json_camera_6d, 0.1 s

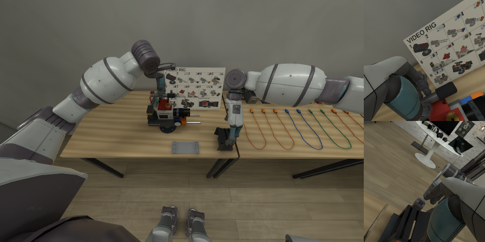R 245 44 637, -2 58 82, -8 81 -58, 119, tips 22 -14 151, 34 130 154, 9 130 154. L -116 -156 688, 1 73 68, 6 68 -73, 14, tips 22 -38 153, 34 -73 155, 9 -74 154. Base. Head 8 54. Camera 717, 0 -59 -81
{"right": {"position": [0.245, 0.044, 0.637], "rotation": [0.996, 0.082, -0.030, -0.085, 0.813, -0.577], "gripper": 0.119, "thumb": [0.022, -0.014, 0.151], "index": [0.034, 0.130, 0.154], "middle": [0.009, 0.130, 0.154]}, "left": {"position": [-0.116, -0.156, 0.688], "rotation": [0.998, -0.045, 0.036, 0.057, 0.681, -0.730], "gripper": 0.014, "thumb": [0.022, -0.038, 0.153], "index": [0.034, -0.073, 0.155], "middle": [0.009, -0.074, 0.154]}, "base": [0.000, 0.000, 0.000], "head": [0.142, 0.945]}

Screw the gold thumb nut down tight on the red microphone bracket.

{"right": {"position": [0.258, 0.057, 0.647], "rotation": [1.000, 0.009, 0.001, -0.007, 0.814, -0.581], "gripper": 0.119, "thumb": [0.022, -0.014, 0.151], "index": [0.034, 0.130, 0.154], "middle": [0.009, 0.130, 0.154]}, "left": {"position": [-0.116, -0.155, 0.691], "rotation": [0.998, -0.046, 0.036, 0.057, 0.675, -0.735], "gripper": 0.000, "thumb": [0.023, -0.051, 0.150], "index": [0.033, -0.067, 0.153], "middle": [0.008, -0.069, 0.152]}, "base": [0.000, 0.000, 0.000], "head": [0.143, 0.945]}
